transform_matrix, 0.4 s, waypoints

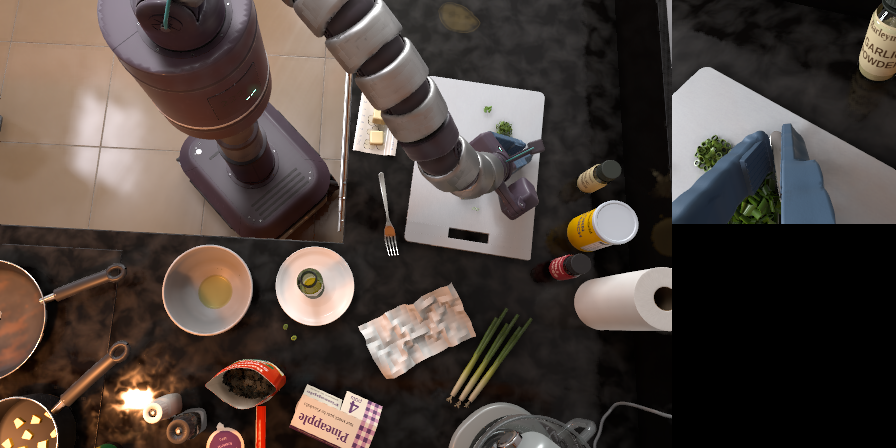R 651 395 30, 12 71 -70, 99 -16 1, 11. Camera 647 -172 1141, -14 13 -98, 67 74 0
matrix: 0.108 0.986 0.124 0.651 0.688 -0.164 0.707 0.395 0.718 0.009 -0.696 0.030; gripper: 0.011

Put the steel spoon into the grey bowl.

matrix: 0.107 0.987 0.123 0.649 0.688 -0.163 0.708 0.384 0.718 0.009 -0.696 0.094; gripper: 0.000
